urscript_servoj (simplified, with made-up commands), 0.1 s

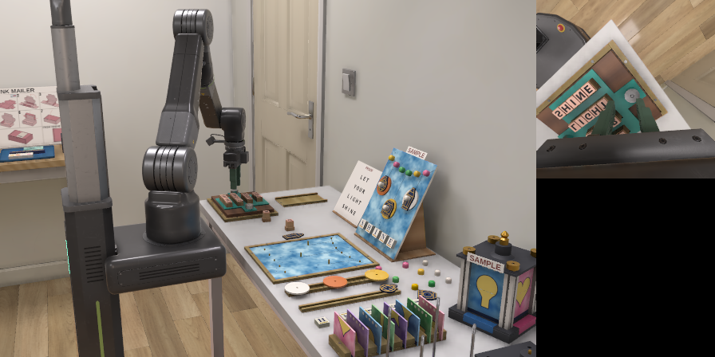R joints -60 43 94 0 42 94, 348 374 66, 0 0 -100, 56 83 0, 32. Torso joints 463. Base. Camera -217 -1478 653, 33 90 -28, 94 -35 -1
servoj([-1.0500, 0.7584, 1.6424, 0.0061, 0.7367, 1.6390])
rq_move(181)
set_torso([0.463])
set_base([0.000, 0.000, 0.0000])

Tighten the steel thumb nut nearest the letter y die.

servoj([-1.0014, 0.7006, 1.7408, 0.0066, 0.6976, 1.5551])
